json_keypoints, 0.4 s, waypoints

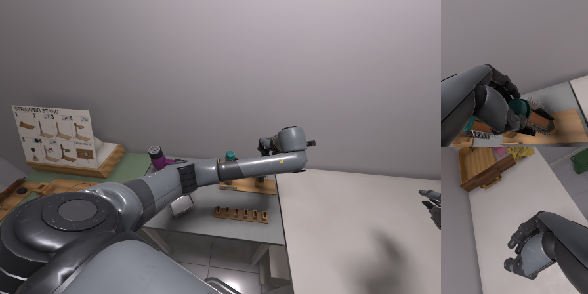R 576 -397 340, 79 31 -54, -8 -81 -59, 17, tips 17 30 124, 25 64 124, 6 63 124, -13 40 66. L 627 55 242, 0 0 -100, -76 -65 0, 30, tips 17 -23 124, 26 -69 125, 6 -70 125, -13 -40 67. Base. Camera 123 35 756, 64 32 -70, 44 -90 0
{"right": {"points": [481.9, -433.7, 404.7, 577.8, -381.8, 351.3, 574.7, -411.9, 329.6], "thumb": [16.6, 29.8, 123.8], "index": [25.0, 63.9, 124.3], "middle": [5.6, 63.2, 124.4], "ring": [-13.1, 40.1, 66.4]}, "left": {"points": [627.1, 55.6, 362.4, 608.2, 38.8, 242.4, 646.5, 71.2, 242.3], "thumb": [16.9, -23.1, 124.1], "index": [25.5, -69.1, 124.9], "middle": [5.6, -70.4, 125.2], "ring": [-13.1, -40.2, 66.7]}, "base": [0.0, 0.0, 0.000]}

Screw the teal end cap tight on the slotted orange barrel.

{"right": {"points": [481.4, -433.1, 404.9, 577.4, -381.2, 351.6, 574.3, -411.3, 329.8], "thumb": [17.3, 30.1, 123.8], "index": [24.9, 63.9, 124.3], "middle": [5.6, 63.1, 124.4], "ring": [-13.2, 39.9, 66.1]}, "left": {"points": [625.9, 56.5, 361.4, 609.2, 59.0, 241.4, 642.1, 54.3, 241.3], "thumb": [18.3, -38.6, 120.5], "index": [24.5, -60.8, 122.6], "middle": [5.6, -60.9, 121.8], "ring": [-13.2, -40.3, 61.5]}, "base": [0.1, 0.0, 0.000]}
